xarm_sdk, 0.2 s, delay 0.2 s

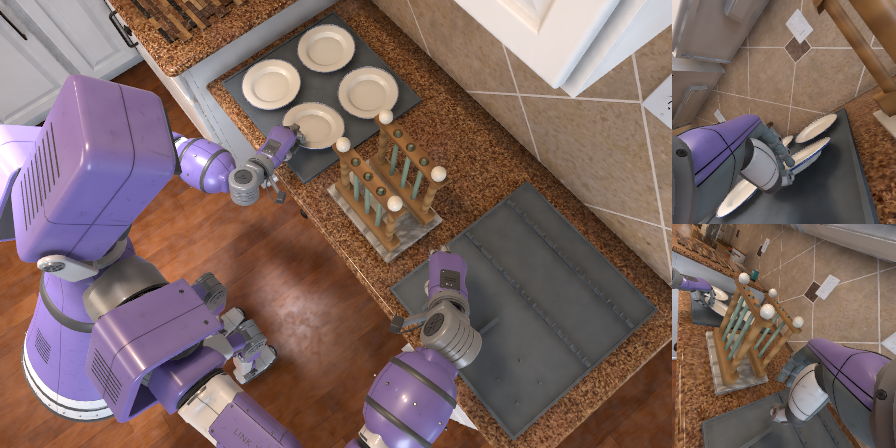R 497 -380 227, 14 10 -98, 79 59 17, 33, tips 15 23 124, 23 71 126, 6 71 125, -10 40 66. L 541 113 63, 55 20 -81, -76 -27 -59, 2, tips 15 -36 124, 24 -53 125, 6 -54 124, -10 -41 63. Base. Camera 249 -430 1118, 19 27 -94, 74 -67 -5
right.set_servo_cartesian([497.3, -380.4, 226.9, 169.9, 0.0, 126.5])
right.set_gripper_position(292)
right.move_thumb(15.2, 22.8, 124.1)
right.move_index(23.4, 70.5, 125.7)
right.move_middle(6.5, 71.0, 125.1)
right.move_ring(-9.8, 40.2, 65.7)
left.set_servo_cartesian([540.7, 113.3, 63.4, -144.1, 0.1, -70.7])
left.set_gripper_position(21)
left.move_thumb(15.0, -36.2, 123.6)
left.move_index(23.8, -53.1, 125.1)
left.move_middle(5.8, -54.1, 124.4)
left.move_ring(-10.0, -40.6, 62.8)
base.move(0.0, 0.0, 0.0)

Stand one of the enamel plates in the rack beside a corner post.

right.set_servo_cartesian([497.3, -380.5, 226.9, 169.9, 0.0, 126.5])
right.set_gripper_position(293)
right.move_thumb(15.3, 22.6, 124.1)
right.move_ring(-9.8, 40.2, 65.8)
left.set_servo_cartesian([551.5, 116.5, 118.2, -144.2, 0.2, -70.7])
left.set_gripper_position(0)
left.move_thumb(16.7, -51.0, 118.3)
left.move_index(21.4, -43.8, 122.2)
left.move_middle(5.1, -46.5, 121.3)
left.move_ring(-10.0, -40.6, 62.3)
base.move(0.0, -0.2, 0.0)
